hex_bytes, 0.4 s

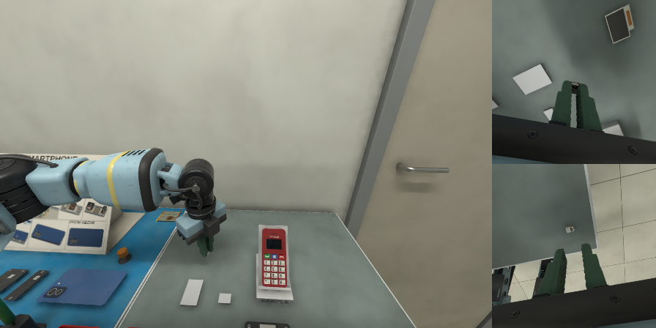R 303 349 41, 0 100 0, 100 0 -4, 22. L -104 370 319, 0 100 0, 66 0 75, 8. Base. Head 22 22. Camera 439, 0 37 93, 100 0 0

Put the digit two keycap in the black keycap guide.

800800800800800800CD94C76387C78157F5525F23800800800800800
